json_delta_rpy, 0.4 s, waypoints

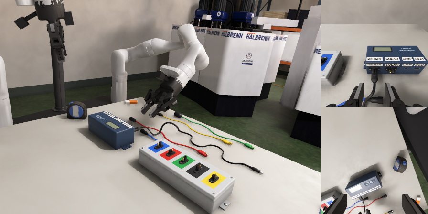R 393 -240 268, 8 15 -99, -82 57 2, 85. L 591 -33 93, -11 -81 -58, -99 14 0, 36. Camera 1032 -620 383, -53 77 -35, 80 59 9

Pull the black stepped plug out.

{"right": {"position": {"x": 0.1, "y": 0.1, "z": 0.0}}, "left": {"position": {"x": -5.6, "y": -43.4, "z": -53.7}, "rotation": {"roll": -0.3, "pitch": -0.3, "yaw": 0.0}}}
